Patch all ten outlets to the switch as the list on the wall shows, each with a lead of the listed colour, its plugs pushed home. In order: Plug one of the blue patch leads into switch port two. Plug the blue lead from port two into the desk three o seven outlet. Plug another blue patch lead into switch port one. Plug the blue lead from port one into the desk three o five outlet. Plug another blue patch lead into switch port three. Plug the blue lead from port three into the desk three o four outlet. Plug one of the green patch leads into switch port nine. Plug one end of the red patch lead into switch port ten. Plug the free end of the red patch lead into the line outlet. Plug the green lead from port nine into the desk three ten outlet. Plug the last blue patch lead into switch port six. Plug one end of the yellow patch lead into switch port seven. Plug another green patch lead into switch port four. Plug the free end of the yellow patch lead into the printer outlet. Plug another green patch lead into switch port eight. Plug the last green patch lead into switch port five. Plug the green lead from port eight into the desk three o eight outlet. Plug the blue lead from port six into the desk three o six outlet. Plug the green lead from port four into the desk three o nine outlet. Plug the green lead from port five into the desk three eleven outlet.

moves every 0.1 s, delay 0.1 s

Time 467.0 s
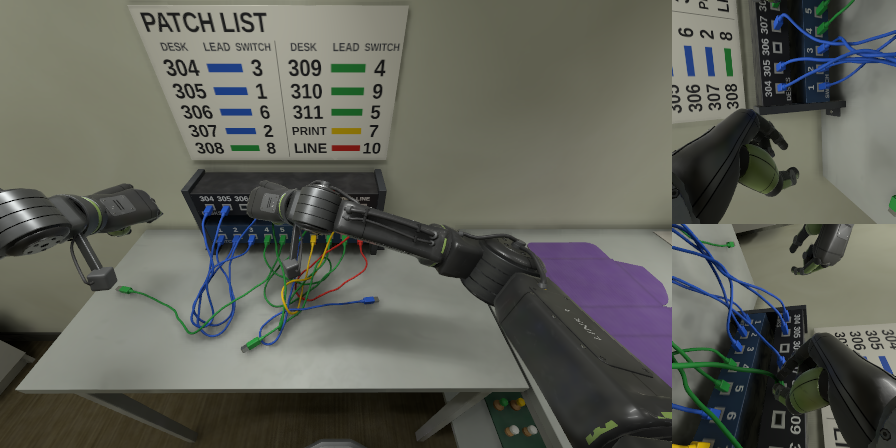C542 R464592359496570571403480514007t515531624i515563625m507544569r490541563l479540557e562578309 L394588343443571542440500420016t515475624i515431625m506457574r490460566l478461559e367552240 E500542

R514482472498513498500t500497500i500503500m500500502r500500502
R520495481497517498500m500500502
R523502486497518498500t500501500r500500502
R524504488497517498500m499500502r500499501
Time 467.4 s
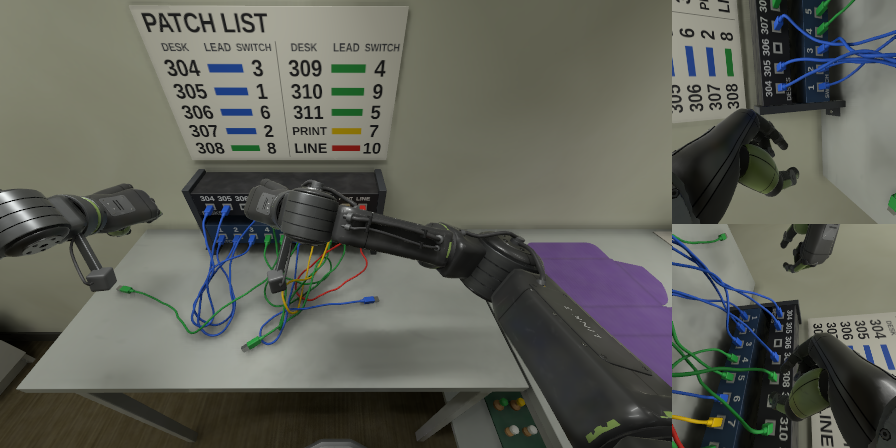C542 R471587349512572568408483535016t515525624i515569626m507543572r490541565l478539559e560577310 L394588343443571542440500420016t515475624i515431625m506457574r490460566l478461559e367552240 E500542

R524505488497518498500i500499500m499500502r500499501
R524505487497518498500
R523504487497517498500e495499501
R523505488496517499500e495498501
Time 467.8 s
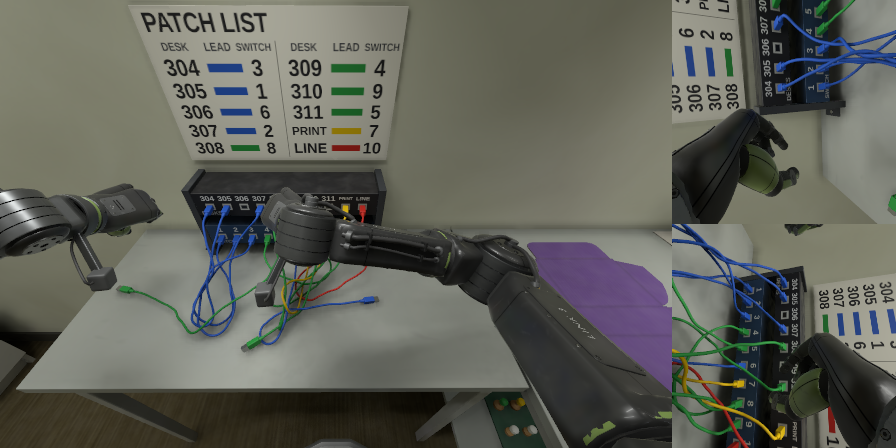C542 R482589344531575559420487558016t515525624i515569626m506543574r490540566l478539559e558578309 L394588343443571542440500420016t515475624i515431625m506457574r490460566l478461559e367552240 E500542

R524505488496518499500e496498501
R525505488496518499500e498492502
R524505489497517499500e502483504
R524506489497517500500e506473506
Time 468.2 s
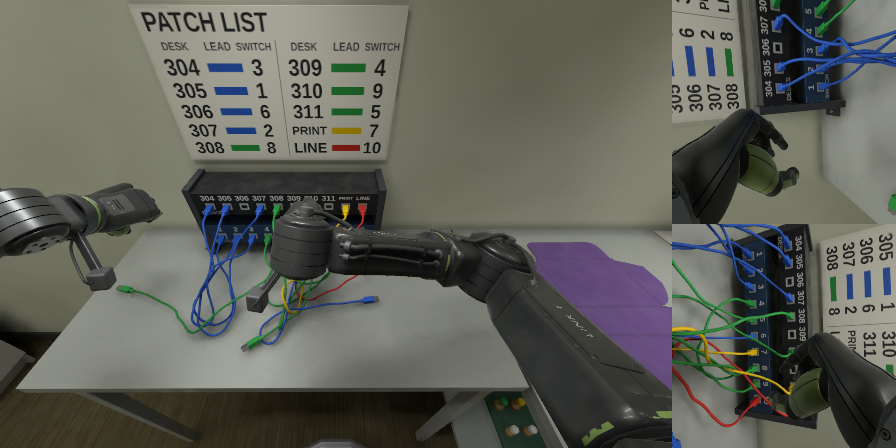C542 R493592338546577544438492578016t515525624i515569626m506543574r490540566l478539559e559574310 L394588343443571542440500420016t515475624i515431625m506457574r490460566l478461559e367552240 E500542

R524507489496517500500e508459507
R525509490496518500500e508455505
R526515491496517500500e506466502
R524522492497515501500e505482500 Le500499500
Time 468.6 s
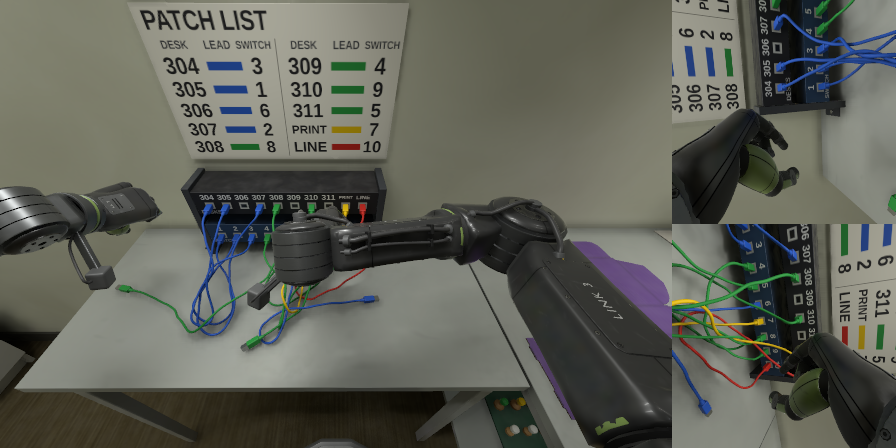C542 R505597333556579525463497593016t515525624i515569626m506543574r490540566l478539559e562557312 L394587343443571542440500420016t515475624i515431625m506457574r490460566l478461559e367552240 E500542

R518528494498511501500e503493500
R512529497498507501500e501492500
R508531499e497493500
R506530500500502500500e496494501
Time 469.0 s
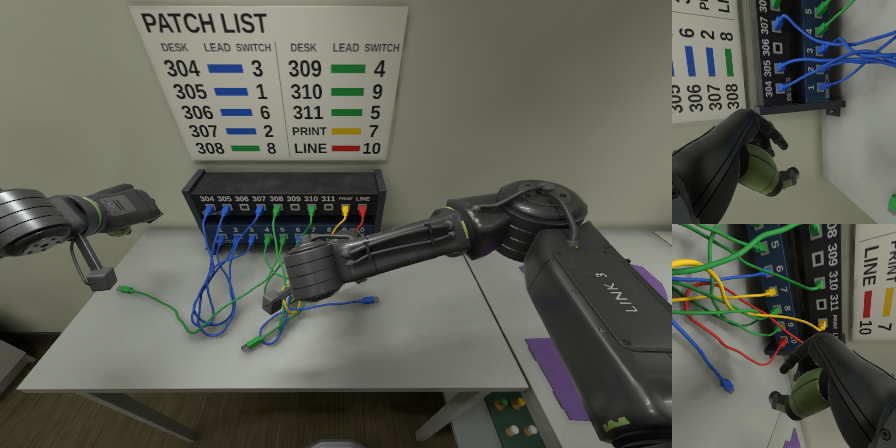C542 R511610332558580516475499597016t515525624i515569626m506543574r490540566l478539559e563554312 L394588343443571542440500420016t515475624i515431625m506457574r490460566l478461559e367552240 E500542

R506530500e496505501
R506530501500501500500e497514500
R506531501499501501500e500517500
R505527500500501501500
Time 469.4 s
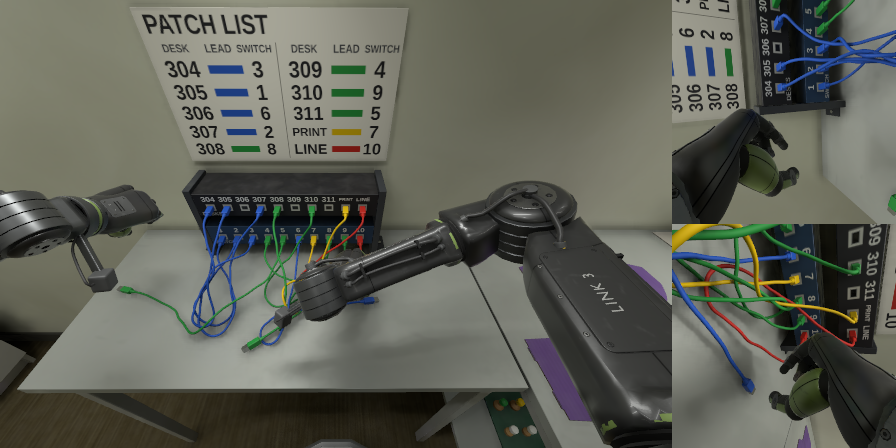C542 R514624332559580514477499597016t515525624i515569626m506543574r490540566l478539559e562559312 L394588343443571542440500420016t515475624i515431625m506457574r490460566l478461559e367553240 E500542

R504516499
R501504499500500500500
hold
hold
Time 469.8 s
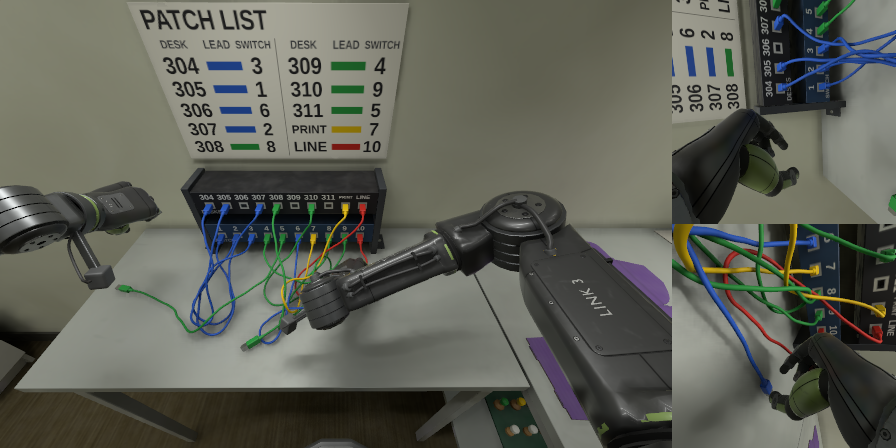C542 R515629332558580514478500598016t515525624i515569626m506543574r490540566l478539559e562561312 L394587343443571542440500420016t515475624i515431625m506457574r490460566l478461559e367552240 E500542

R505504499500500501500
R509510498
R509512498500500501500
R506511499
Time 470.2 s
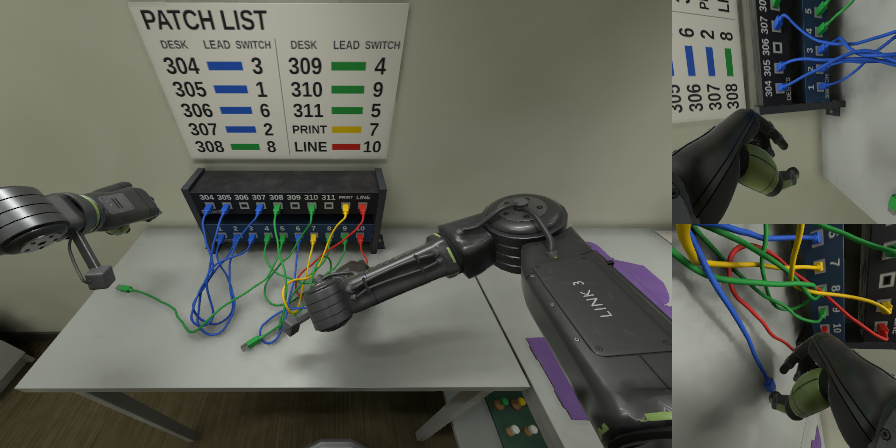C542 R517632332558581513478500597016t515525624i515569626m506543574r490540566l478539559e564563312 L394587343443571542440500420016t515475624i515431625m506457574r490460566l478461559e367552240 E500542

R503507499
hold
hold
hold
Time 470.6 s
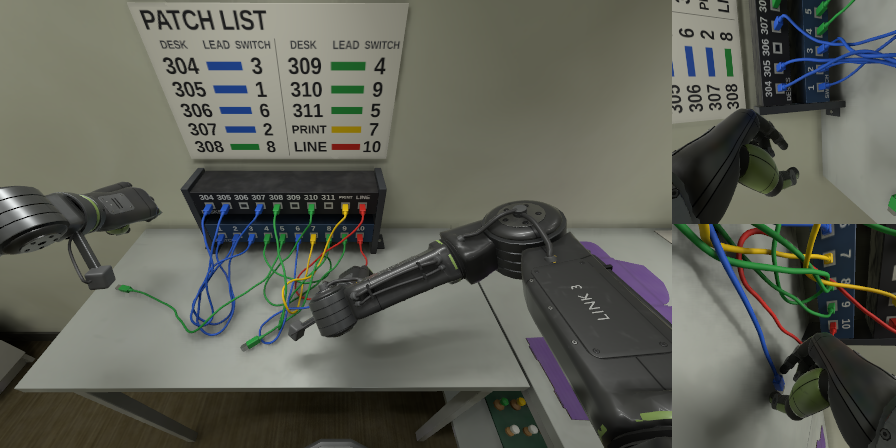C542 R518635332557581513478500598016t515525624i515569626m506543574r490540566l478539559e565564312 L394587343443571542440500420016t515475624i515431625m506457574r490460566l478461559e367552240 E500542

Rt500504500i500494500
hold
Rt500504500i500494500
Rt500504500i500494500
Rt500504500i500494500
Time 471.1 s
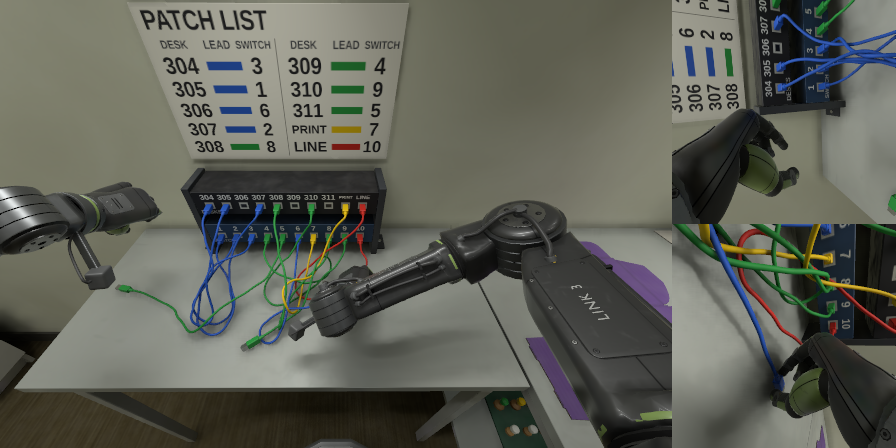C542 R518635332557581513478500597008t515530624i515562626m506543574r490540566l478539559e565564312 L394587343443571542440500420016t515475624i515431625m506457574r490460566l478461559e367552240 E500542

Ri501494500
Rt500504500i501493500
Rt500503499i501495498
Rt501510497i502489496m500500498r500500498l501500499
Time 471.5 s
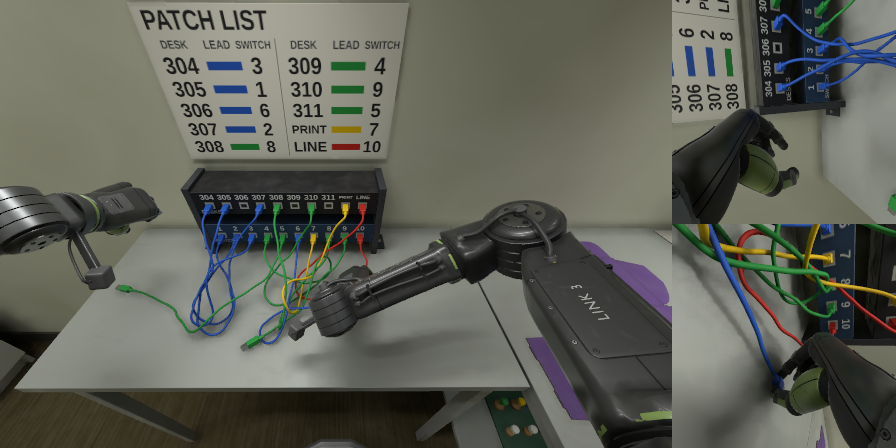C542 R518635332557581513478500598004t515532625i516558627m506543574r490540566l478539559e565564312 L394587343443571542440500420016t515475624i515431625m506457574r490460566l478461559e367552240 E500542

Rt502517494i503483492m501500497r500500497l501500497
Rt502519493i503483492
Rt502519494i503482493m500500497r500500497
Ri503482493m500500497r500500497l501501498
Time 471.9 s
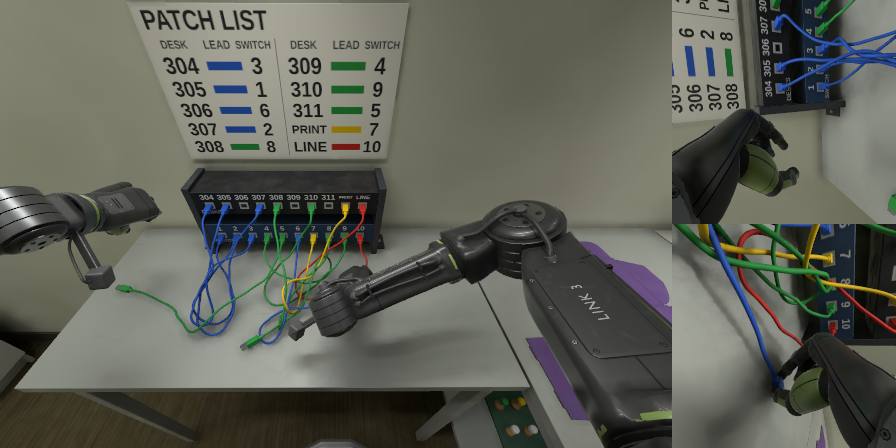C542 R518635332557581513478500598002t515533624i516556625m507544571r490540563l479539557e565564312 L394587343443571542440500420016t515475624i515431625m506457574r490460566l478461559e367552240 E500542

Rm500500497l501501498
Rm500500497r500500497l500501498
R500495499
R497477499m500500497r500501497l500500498
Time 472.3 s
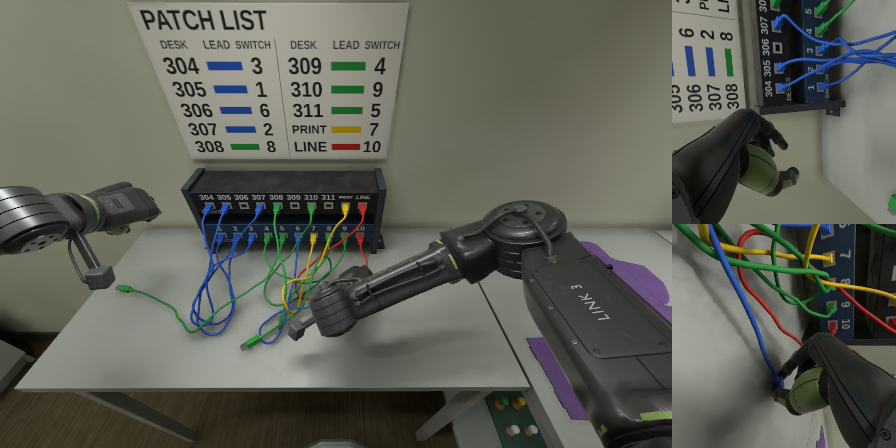C542 R518635332557581513478500598002t515533624i516556626m506544568r490540560l479540554e565564312 L394587343443571542440500420016t515475624i515431625m506457574r490460566l478461559e367552240 E500542

R494457498500499500500e500473502
R494448497500498500500m500500497r500501498l500501498e500467501 Le500497500
R494447497500498499500e499469499
R493448498500498499500m500501498r499501499e497463498 Le500498500
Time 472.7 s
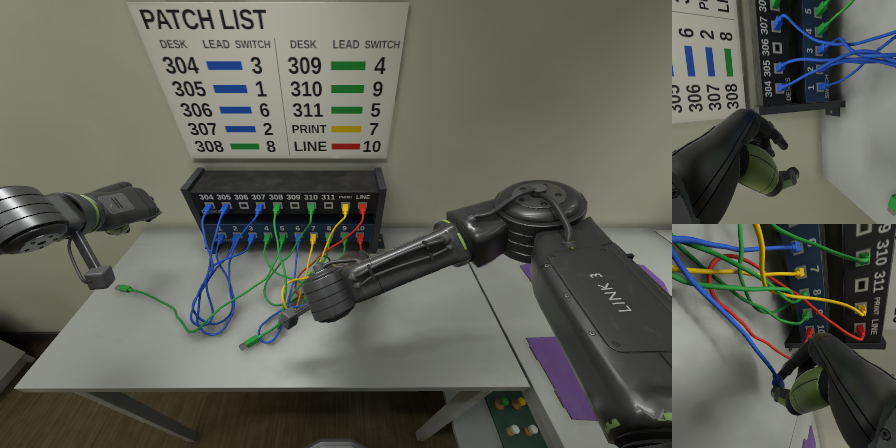C542 R514613332557581515475499597002t515533624i516556626m506544564r490541557l479541552e565551312 L394587343443571542440500420016t515475624i515431625m506457574r490460566l478461559e367552240 E500542

R491449497500497500500e496459496
R484452500500493500500m500501499r499501499l500501499e493463495
R476462502500488498500e487473495
R470474504501485498500
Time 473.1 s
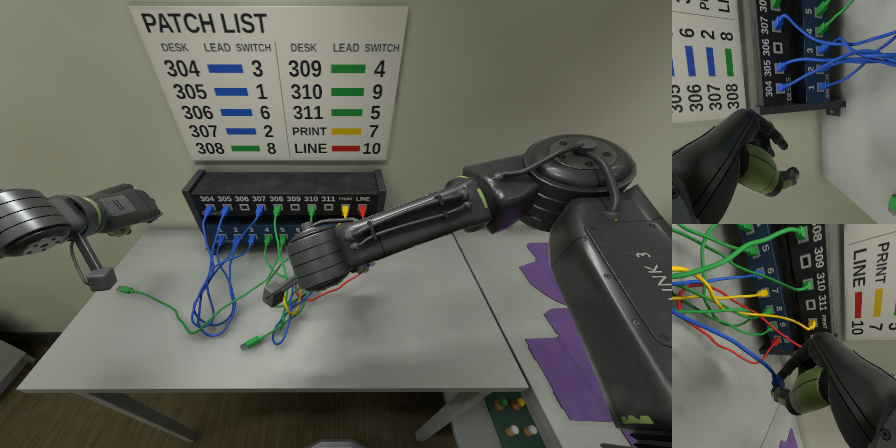C542 R508596331556580520467500594002t515533624i516556626m507545563r490542557l478542551e562536310 L394588343443571542440500420016t515475624i515431625m506457574r490460566l478461559e367552240 E500542

R468485505501483499500
R468492507501482499500
R468494507501482499500
R468495506501482499500e489505502
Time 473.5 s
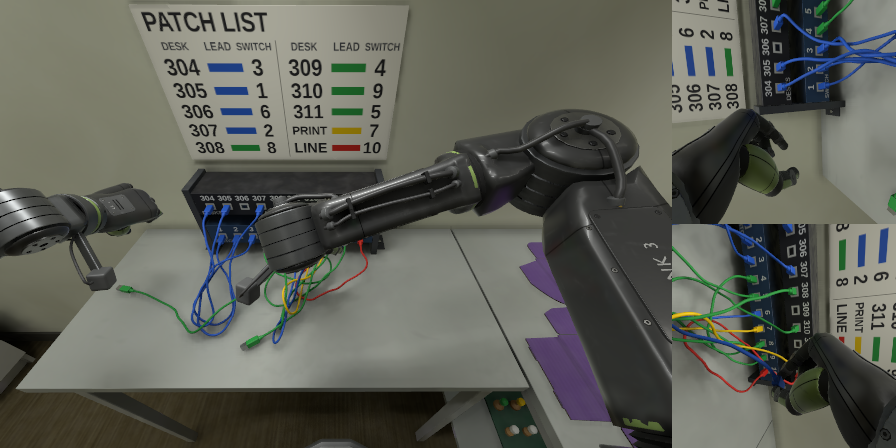C542 R494590335551578535444500583002t515533624i516556626m507545563r490542556l478542551e556534309 L394588343443571542440500420016t515475624i515431625m506457574r490460566l478461559e367552240 E500542

R468495506502482499500
R469495507502482499500
R469495507501481499500
R469496506501481499500
